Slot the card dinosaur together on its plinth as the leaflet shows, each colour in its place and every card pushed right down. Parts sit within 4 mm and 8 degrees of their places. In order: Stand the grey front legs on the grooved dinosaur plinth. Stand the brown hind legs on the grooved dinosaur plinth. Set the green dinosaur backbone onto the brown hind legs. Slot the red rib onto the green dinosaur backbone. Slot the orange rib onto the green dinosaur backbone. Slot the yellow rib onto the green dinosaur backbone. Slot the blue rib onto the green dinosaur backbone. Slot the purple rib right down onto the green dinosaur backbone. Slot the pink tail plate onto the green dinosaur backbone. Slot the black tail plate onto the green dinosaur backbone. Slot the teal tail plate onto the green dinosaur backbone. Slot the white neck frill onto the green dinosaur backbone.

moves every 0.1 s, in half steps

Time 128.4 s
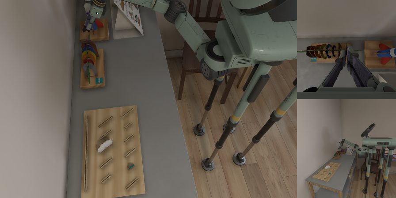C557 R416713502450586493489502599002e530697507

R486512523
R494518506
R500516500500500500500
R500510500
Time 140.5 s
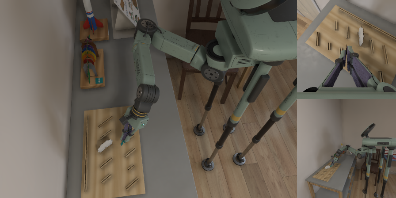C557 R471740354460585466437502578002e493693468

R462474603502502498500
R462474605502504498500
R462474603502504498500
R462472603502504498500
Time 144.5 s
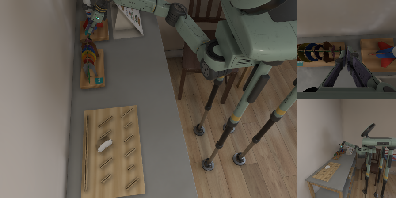C557 R414727510448585494491502600002e532705509

R500518500e502520502
R500514500e502514502
R500514500e504510502
R500512500
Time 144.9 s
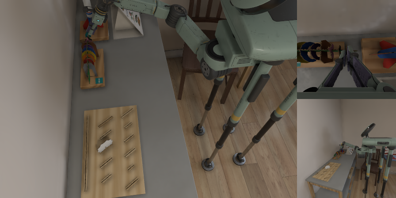C557 R414731510448585494491501600002e532707509

R500514500
R500512500
R502516500
R500516500
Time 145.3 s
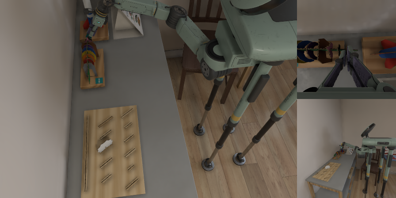C557 R414734510448585494491502600002e533709510

R500516500
R500514500
R500508500
hold
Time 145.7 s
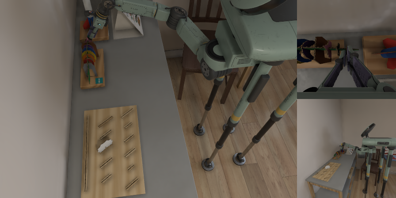C557 R414736510448585494491501600002e533711510

hold
R500500500500500500510
R500500500500500500504
hold
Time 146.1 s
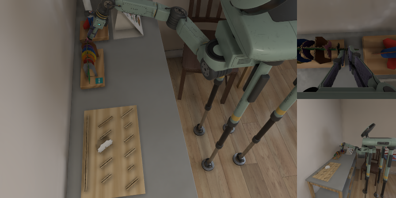C557 R414736510448585494491501600010e533711510

hold
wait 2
R500492500
R500480500
R500464500
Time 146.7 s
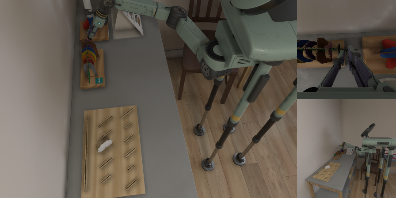C557 R414734510448585494491502600010e533710510

R500452500
R500442500
R500442498500500500514
R503454484
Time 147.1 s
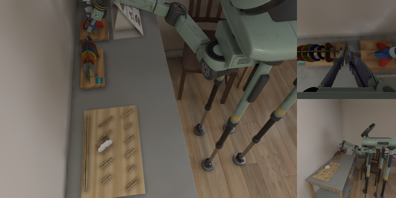C557 R415722510448585494491502600012e531703508

R507472461500498500500
R513480433500496500500
R519480408500496498500
R522480398500494498500
